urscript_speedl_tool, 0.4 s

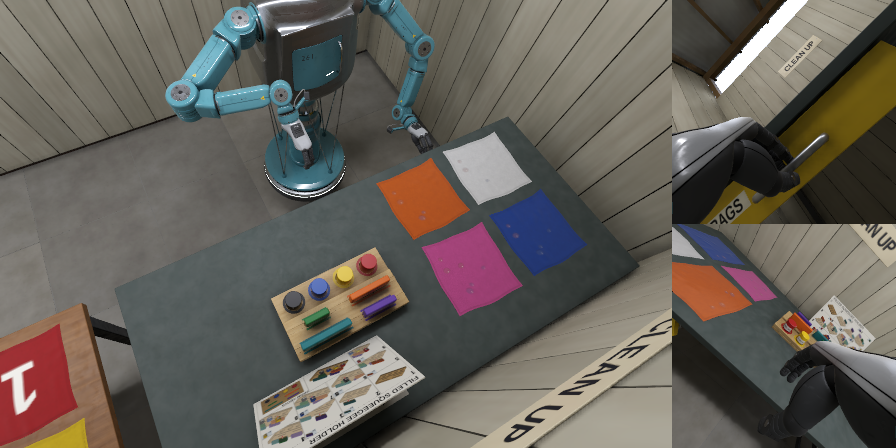R -53 1042 731, 0 100 0, 48 0 -88, 64, tips 15 8 125, 21 87 125, 4 87 125. L 459 1303 943, 40 57 -72, -28 82 50, 9, tips 16 -34 125, 21 -58 126, 4 -58 126. Base. Camera 2016, 5 91 42, 100 -6 0

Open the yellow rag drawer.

speedl(in_tool([0.000, 0.000, 0.000, 0.00, 0.00, 0.00]), a=5) # right
rq_move(85) # right
set_thumb([0.000, 0.000, 0.000]) # right
set_index([0.000, 0.000, 0.000]) # right
set_middle([0.000, 0.000, 0.000]) # right
speedl(in_tool([0.000, -0.001, 0.001, 0.01, 0.00, -0.01]), a=5) # left
rq_move(255) # left
set_thumb([0.004, -0.049, -0.023]) # left
set_index([-0.003, 0.031, -0.016]) # left
set_middle([0.002, 0.013, -0.010]) # left
set_base([0.000, 0.000, 0.000])
